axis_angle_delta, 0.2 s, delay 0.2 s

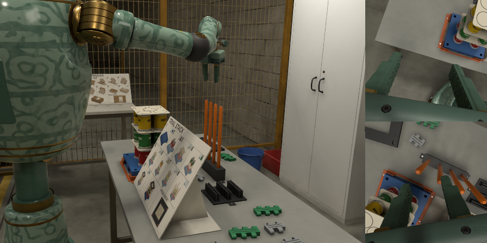R 556 -475 399, 22 -2 -97, -36 -93 -6, 40. L 531 120 481, 34 -45 -83, -80 -60 0, 66. Base. Camera -891 -700 563, 95 23 -23, 23 -97 1

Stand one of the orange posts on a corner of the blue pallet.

right position: -0.6 -0.7 -4.3; rotation: -0.31 0.62 0.72 7.5
left position: 0.0 0.0 0.0
base: 0.0 0.0 0.0
